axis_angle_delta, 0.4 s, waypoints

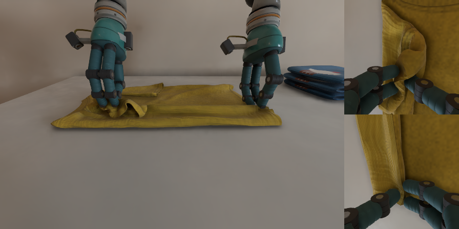R 465 -188 827, -42 0 -91, 91 -1 -42, 3, tips 0 -10 144, 12 10 146, -12 10 145. L 446 122 838, -47 0 -88, 88 0 -47, 5, tips 0 11 144, 12 -11 146, -12 -11 146. Base. Head 0 29. Camera 188 0 945, 88 0 -48, 0 -100 0

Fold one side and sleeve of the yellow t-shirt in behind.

right position: 0.2 0.0 0.0; gripper: 1.5; thumb: 0.0 -0.7 0.1; index: 0.0 0.6 0.1; middle: 0.0 0.6 0.1
left position: 0.8 0.0 0.0; gripper: 1.7; thumb: 0.0 0.6 0.1; index: 0.0 -0.5 0.1; middle: 0.0 -0.5 0.1
